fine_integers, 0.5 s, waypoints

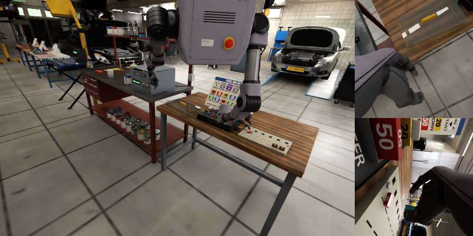R 153 -415 76, -55 -65 -53, 69 -70 14, 23, tips 15 20 124, 23 73 126, 5 43 75, -11 40 66, -27 38 59. L 599 259 217, -46 34 -82, -51 65 56, 24, tips 15 -20 124, 23 -73 125, 5 -44 74, -11 -40 66, -27 -38 59. Base. Camera -781 260 631, 88 -15 -46, -15 -99 4
15281,-41462,7598,22467,8195,-11554,2327,1463,1998,12429,2284,7324,12561,500,4326,7459,-1132,4022,6596,-2704,3761,5942,59853,25895,21730,9513,-25436,-7242,2355,1451,-1965,12399,2280,-7267,12520,500,-4372,7377,-1130,-4006,6628,-2706,-3770,5947,0,0,0

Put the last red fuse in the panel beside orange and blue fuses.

14892,-41449,2667,21740,9447,-10879,2338,1577,2139,12415,2265,7160,12556,500,4328,7470,-1136,4022,6586,-2706,3761,5950,59818,25901,21715,9512,-25433,-7243,2362,1439,-1948,12399,2262,-7285,12523,500,-4352,7454,-1129,-3985,6677,-2705,-3768,5882,3,12,2
